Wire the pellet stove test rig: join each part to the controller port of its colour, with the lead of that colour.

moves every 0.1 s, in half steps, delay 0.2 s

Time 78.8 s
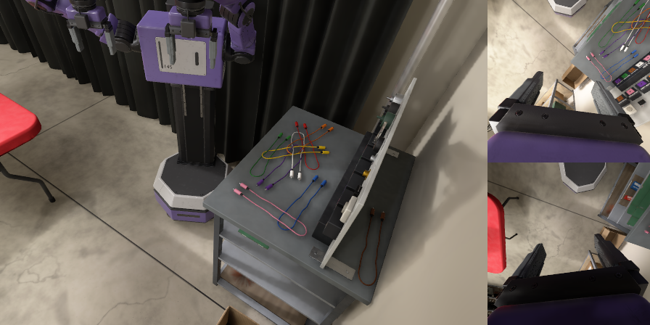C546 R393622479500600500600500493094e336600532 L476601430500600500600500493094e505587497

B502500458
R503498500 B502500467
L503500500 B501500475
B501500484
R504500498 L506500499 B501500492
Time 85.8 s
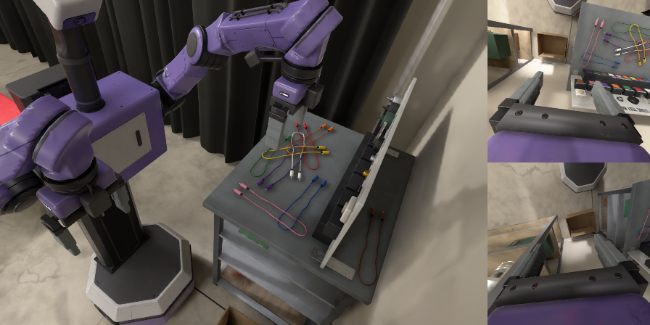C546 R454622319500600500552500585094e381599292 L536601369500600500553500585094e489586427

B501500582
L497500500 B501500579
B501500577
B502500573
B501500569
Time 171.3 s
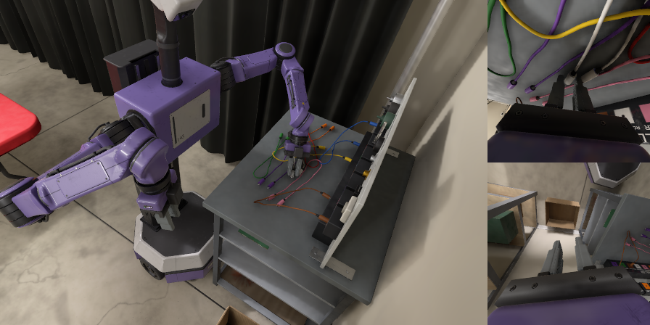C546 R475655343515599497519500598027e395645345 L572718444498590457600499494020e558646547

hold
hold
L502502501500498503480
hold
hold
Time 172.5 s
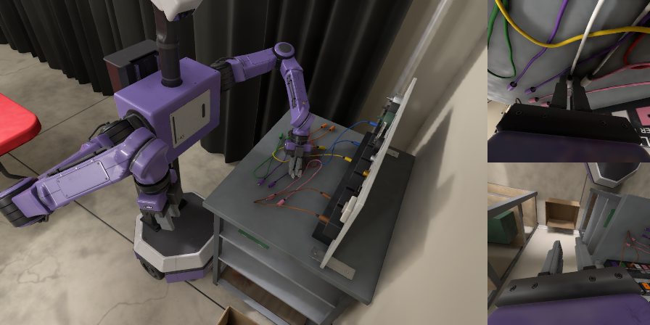C546 R475655343515599497519500598027e396645345 L572718445497590457600501495012e558647548

L500398500e489480514
L500400500e491480508
L500412500
L500436500
L500458500
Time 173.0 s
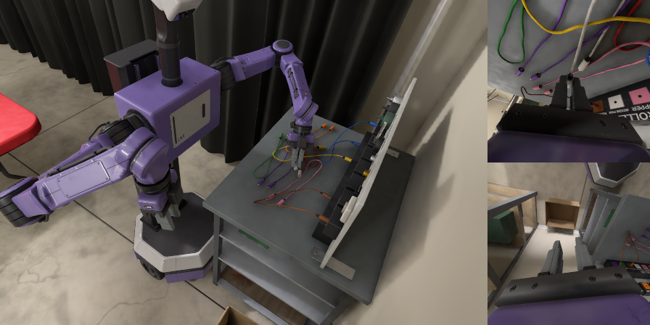C546 R475655343515599497519500598027e395645345 L572705445498590457600500495012e556644550

L500476500
L500486500
hold
hold
hold
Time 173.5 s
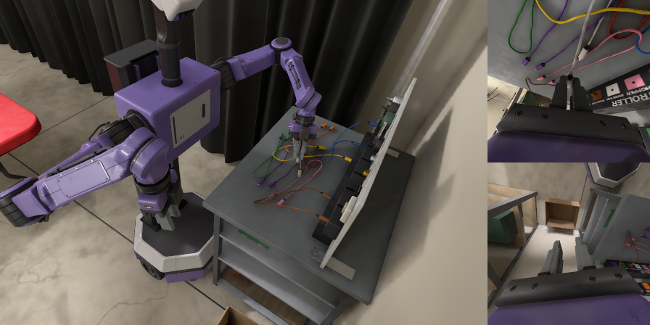C546 R475655343515599497519500598027e396645345 L572696445497590457600501495012e556642550

hold
L496506502504478501500
L490512503510456500500
L485518506512430501500
L483522509512410501500
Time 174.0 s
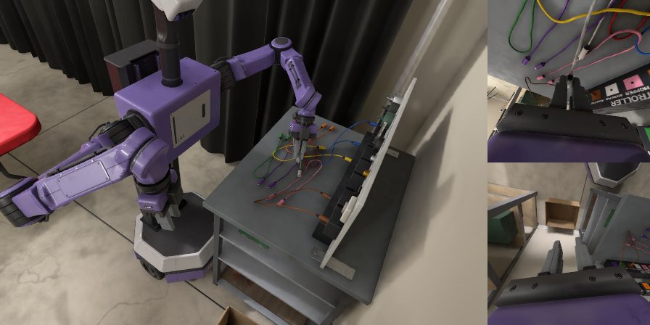C546 R475655343515599497519500598027e395645345 L572696445499591458600501499012e556642550

L480522512503388500500e504474482
L489524511495374493500e508470473
L517540495487382487500
L553560475486402486500
L592562448487434487500
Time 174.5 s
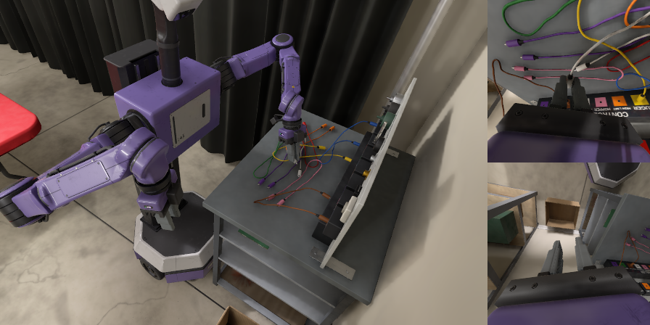C546 R475655343515599497519500598027e395645345 L569701447523592469580500559012e556638547

L616554431
L620532429495482496500e529504411
L606514436e522508430
L578502452e515512448
L554498466
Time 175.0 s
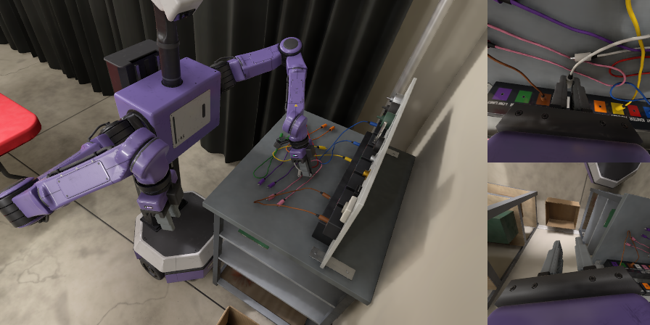C546 R475655343515599497519500598027e395645345 L586710437539589476554499584012e562634531

L532496479
L519498489
hold
hold
hold
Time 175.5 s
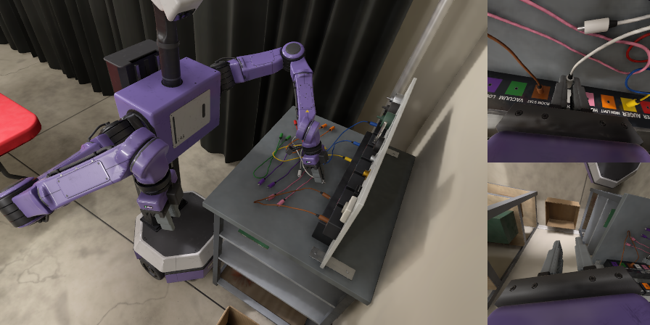C546 R475655343515599497519500598027e395645345 L596710431540589476553500585012e564635524

hold
L519500489
L535500479
L545500472
L545500472
L539500477
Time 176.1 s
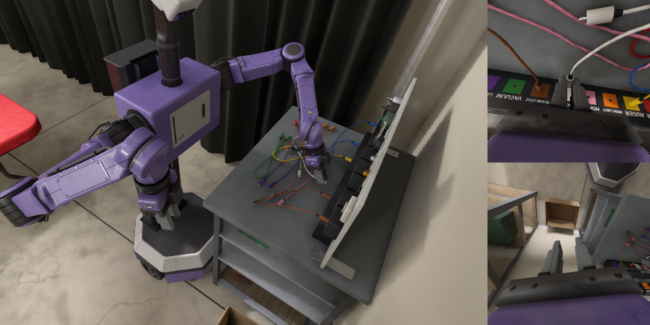C546 R475655343515599497519500598027e395645345 L599710429539589476553500585012e564636521

L533498480
L531498484498500499500
L528500484498500496500
L527500485
L524502486
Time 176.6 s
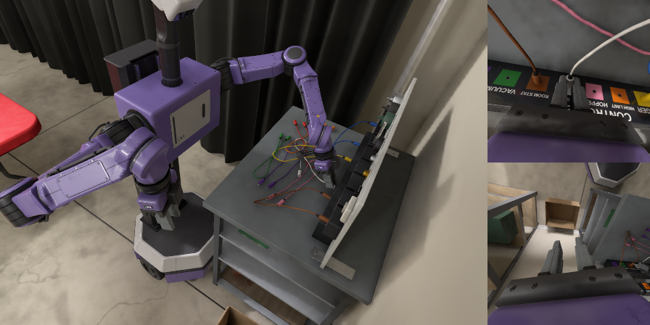C546 R475655343515599497519500598027e396645345 L606710425539589475553500585012e565636516

L526502487497500495500e503510492
L526502487e504512495
hold
L519502489
hold
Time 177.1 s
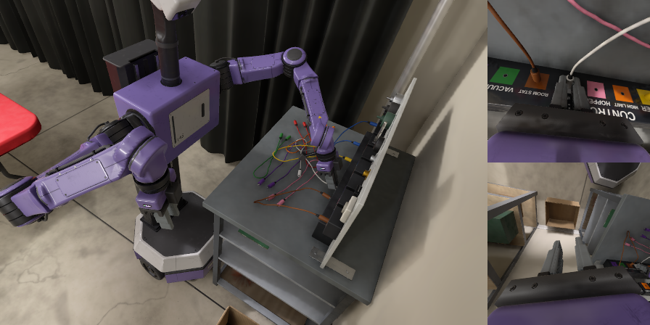C546 R474655344516599497519500598027e396645345 L607710424540588475553500585012e565637515

hold
L507500495498498499500
L499500502
L496500502500498500500
L496498502
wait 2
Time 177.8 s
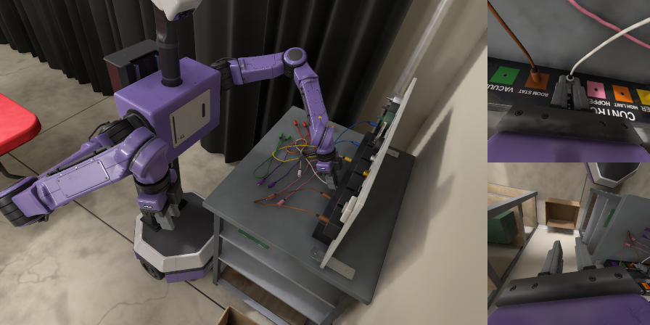C546 R475655343515599497519500598027e395645345 L607710424540588476553500585012e565637516

hold
L497498500499500502515
hold
hold
L499500502500500500500
L496500505
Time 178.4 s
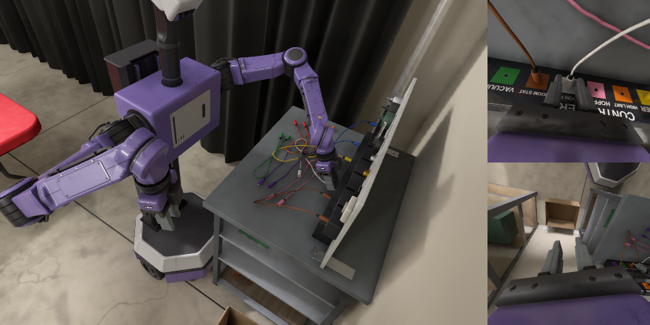C546 R475655343515599497519500598027e395645345 L606710425540588475553500585027e565637516

L478494515
L452482531
L419462551502502501500e485478567
L398442568503508502500
L397418579509526505500
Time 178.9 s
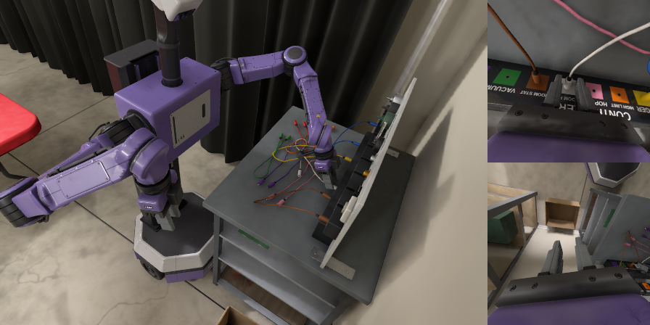C546 R475655343515599497519500598027e395645345 L604710426540588475553500585027e565636518

L409402583515548507500
L436408572524580509500e468504599
L455428554528608509500e478516570
L445456521527632508500e493522535
L420480488519644508500e505520504
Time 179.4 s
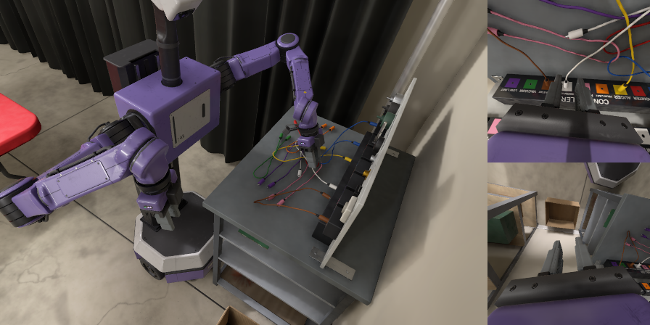C546 R475655343515599497519500598027e395645345 L587695440533591473568497573027e559632537

L381498457508648506500e513516480
L351510436498646509500e521518463
L342522426489644511500e528524445
L349536427485636516500e533534429
L383554441485610516500e530538437
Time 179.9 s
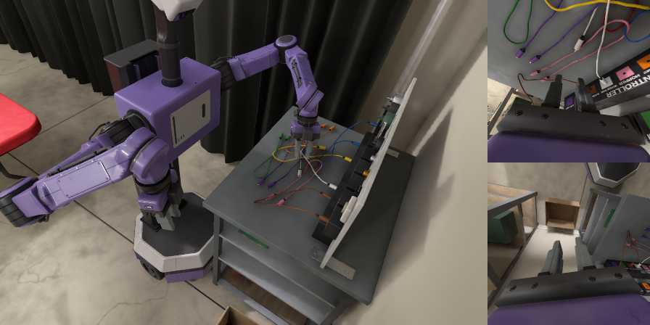C546 R475655343515599497519500598027e395645345 L571690439502595469600495492027e560636539

L418566458486580514500e524540447
L453564476491548511500e516536467
L476550489e510530480
L491532495e506520489
L496518499e502510497
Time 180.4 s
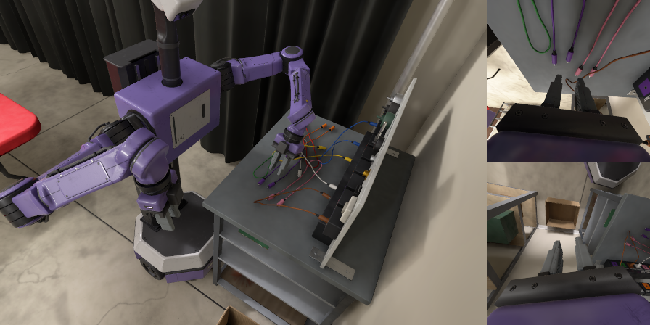C546 R475655343515599497519500598027e395645345 L549700428471591470572500430027e565642528

L498510499
hold
L500502500
hold
hold
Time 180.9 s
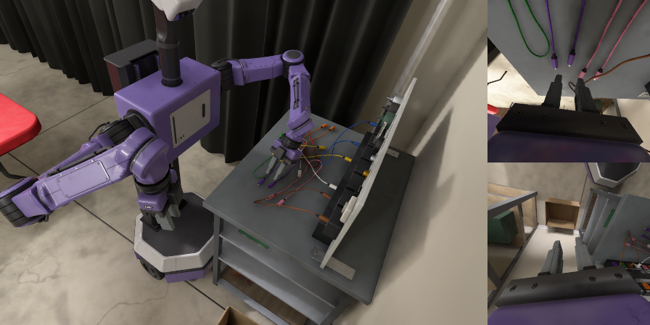C546 R475655343515599497519500598027e395645345 L548704427469591471569500427027e565644527

L503520505498502499500
L508542509498504499500
L510566513
L512574514500504500500
L510568510
L505552507500502500500
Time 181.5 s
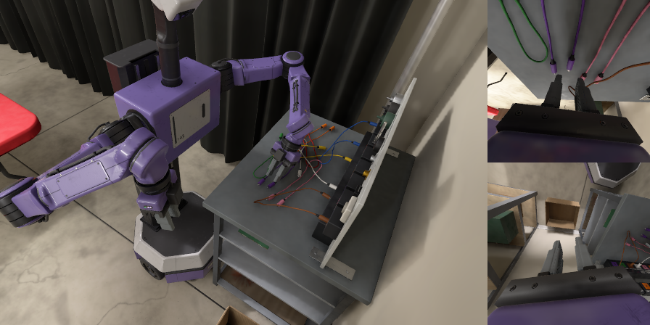C546 R475655343515599497519500598027e395645345 L549709428469590471568500426027e566646527

L503534502
L502520501
hold
hold
hold
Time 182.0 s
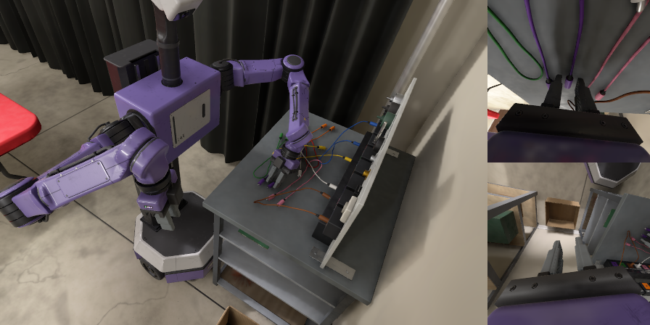C546 R475655343515599497519500598027e395645345 L550719429468590471567500426027e566650527

L500500500500500500473
hold
hold
hold
hold
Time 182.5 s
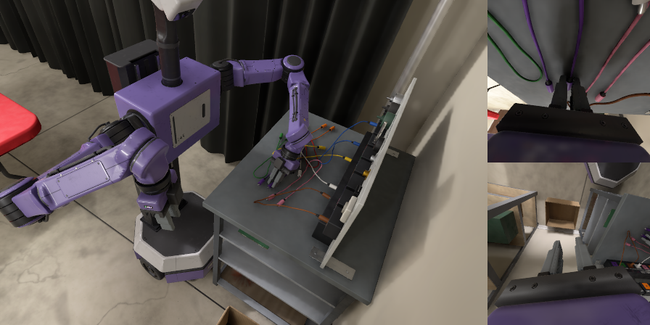C546 R475655343515599497519500598027e395645345 L550719430468590471567500426012e566650527

hold
L499470502500498500500
L500438500501494498500e496480512
L501394498502478497500
L504372498506456492500
L510384503511420489500
L517416511517390485500e476418517
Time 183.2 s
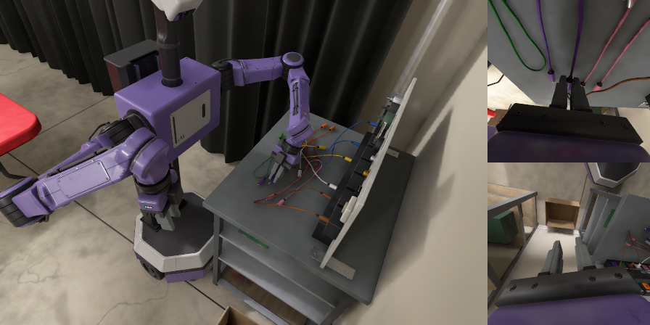C546 R475655343515599497519500598027e395645345 L550710429471591470571499429012e565647528

L522448520520366488500e475420509
L522466520517356491500e476420489
L507482495508352496500e477414454
L487496459497352498500e477406410
L470520415484356495500e471406355
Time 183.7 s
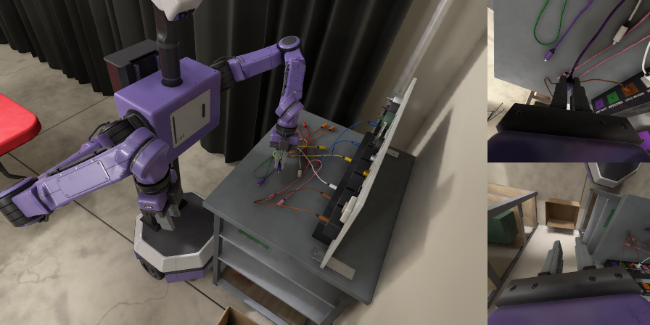C546 R475655343515599497519500598027e395645345 L553696432501596470600497496012e561633531

L465544383476366491500e462418309
L487570370475390490500
L522586369477418490500
L567580380484448495500e488538360
L600562393490470497500e504562401
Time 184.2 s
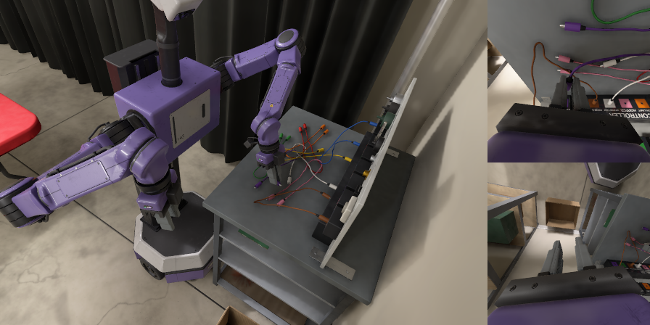C546 R475655343515599497519500598027e396645345 L550702415530592476567497574012e556616505

L611536411e513564439
L601516430e513556461
L576504448e509540476
L553498465e507528485
L532498479498500499500
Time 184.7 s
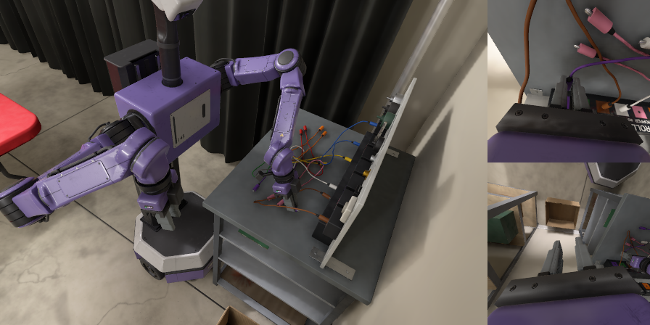C546 R475655343515599497519500598027e395645345 L567711397536590478553500585012e555624485

L519498489
hold
hold
hold
hold
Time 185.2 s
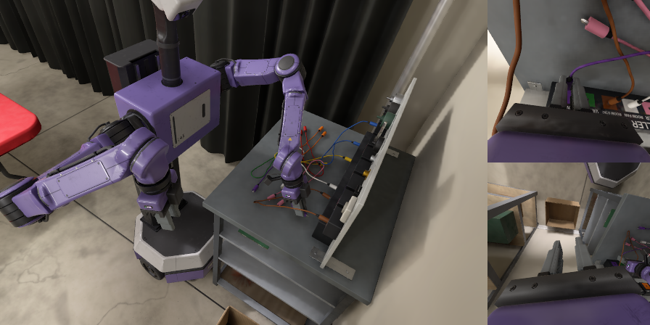C546 R475655343515599497519500598027e395645345 L572711393537590477553500585012e555628483

L520502490
L537502478
L548502472
L548502472
L541500474
L535500479498500499500e503526487
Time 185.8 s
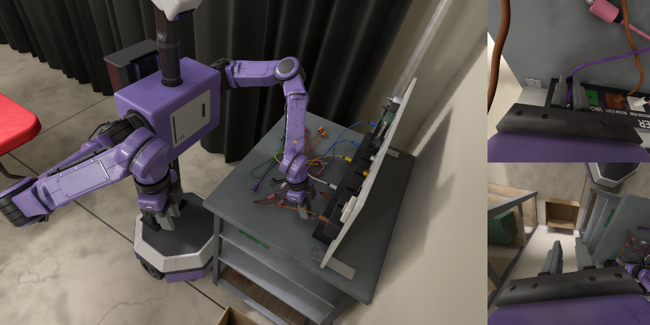C546 R475655343515599497519500598027e395645345 L577711390537590477553500585012e556630481

L530500481e501522488
L529502482497500498500e502520491
L532502482497500495500
hold
L524502486
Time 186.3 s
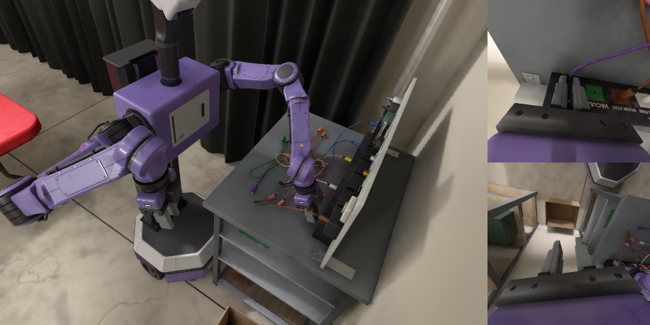C546 R474655344516599497519500598027e395645345 L582711387536590477553500585012e556634478

hold
hold
hold
L511500496497500498500
L500500503
L496500505498500499500
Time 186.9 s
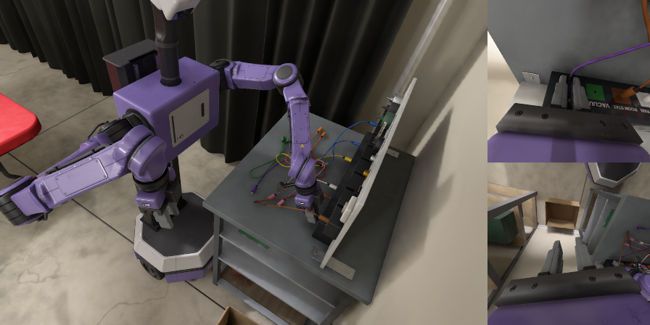C546 R474655344516599496519500598027e396645345 L582711387536591478553500585012e555635477

hold
hold
hold
hold
L498500503500500500515
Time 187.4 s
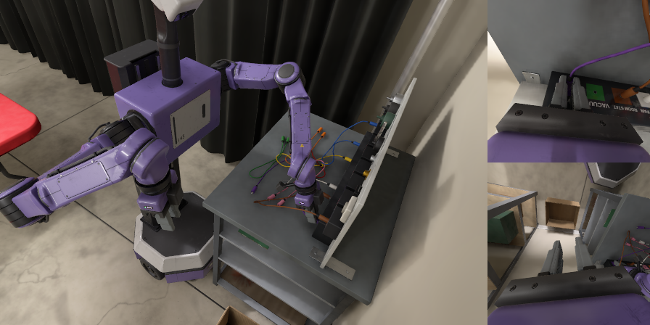C546 R475655343515599497519500598027e396645345 L582711387536590477553500585012e556633479

hold
hold
hold
L497500500
L481494511
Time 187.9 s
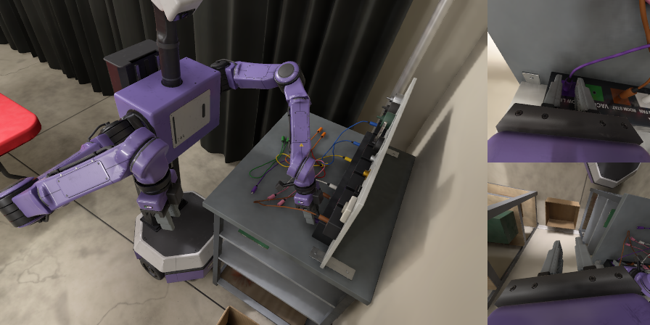C546 R475655343515599497519500598027e396645345 L582711388537590477553500585027e556633479

L460484525e503476522
L430466547
L406448564500500503500
L394424577502502507500e491422569
L396404586506502512497e488422583
L411386593510504520500e490432597
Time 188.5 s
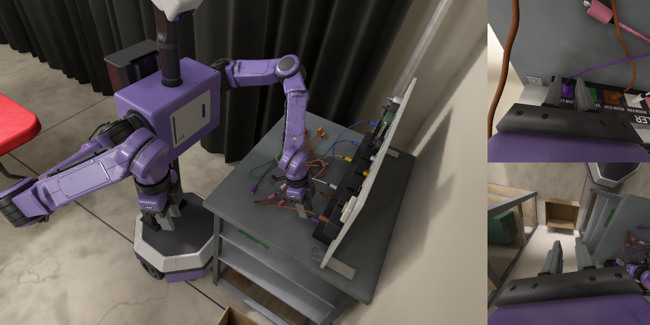C546 R475655343515599497519500598027e395645345 L574707393537590477553500585027e555627484

L429374600513504528490e493444606
L446372610516508538500e498462613
L460376621520510546500e500478617
L479402636523512551500e507498617
L495434652529516554500e509516611
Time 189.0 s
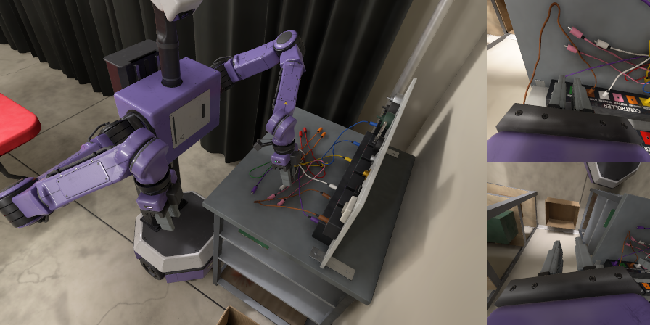C546 R475655343515599497519500598027e396645345 L558687410525595481555503584015e554614501

L516484658530520549500e515536604
L531532657532522540500e517550592
L544570651531524532500e519558579
L549590645532526528500e516560566
L549598641533526523500e515558555
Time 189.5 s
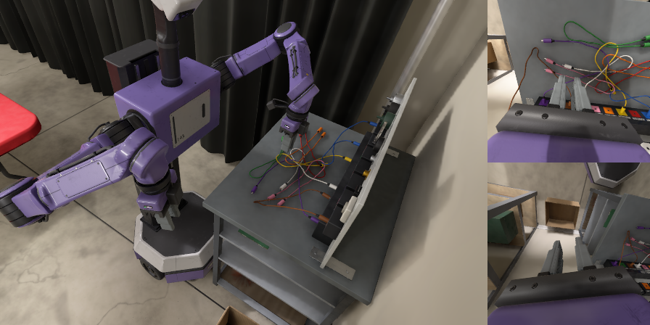C546 R475655343515599497519500598027e395645345 L557676437494600496561507579015e556617523

L549600635534526522500e513554546
L541594616530522516500e511548531
L530588588524516511500
L519570556515510507500
L509552530509506505500
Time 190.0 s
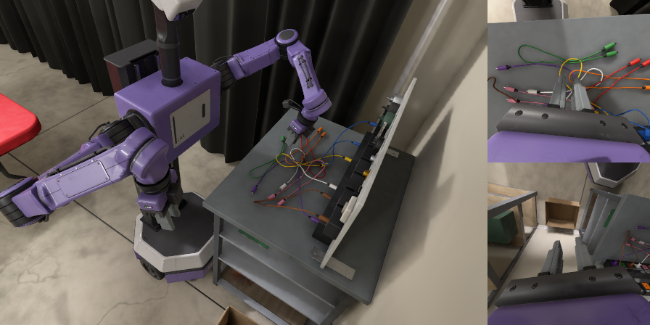C546 R475655343515599497519500598027e395645345 L566693463479596518572503569015e559628534

L504532514
L502520507
hold
hold
hold
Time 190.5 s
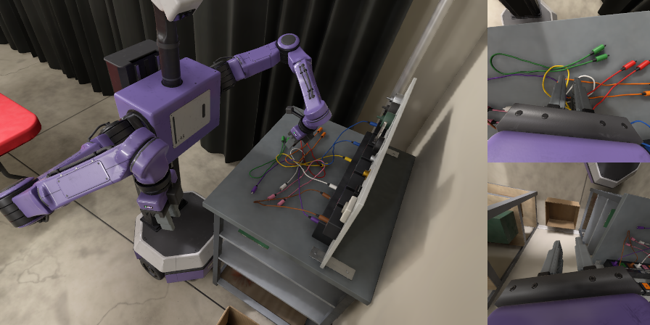C546 R475655343515599497519500598027e396645345 L569703470477594526576501566015e560632535

hold
L497522500
L496544502
L496566505
L498572503e512532494
L499566502e511532496
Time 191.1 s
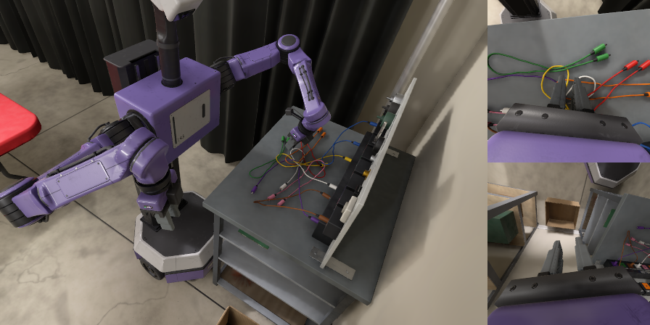C546 R475655343515599497519500598027e396645345 L568706470477594526576500565015e560633535

L499552502
L500534500
L500520500
hold
hold
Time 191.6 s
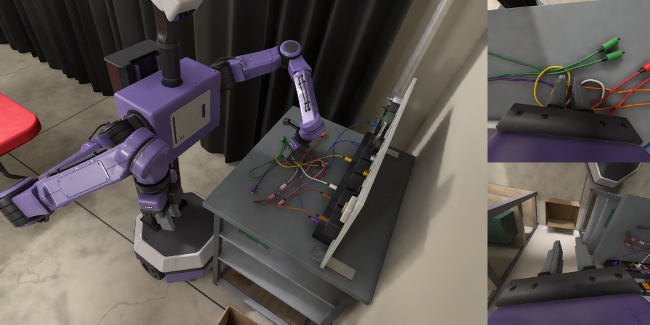C546 R475655343515599497519500598027e396645345 L568718471477594526576500565015e562638534

hold
L500502500500500500492
L500502500500500500492
L500502500500500500494
hold
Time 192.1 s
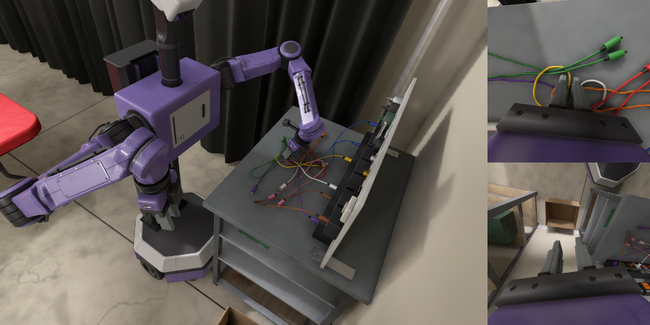C546 R475655343515599497519500598027e396645345 L568719471477594526576500565005e562639534

hold
hold
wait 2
L486482514502500501500
L472462529503500502500
L460438545505500504500
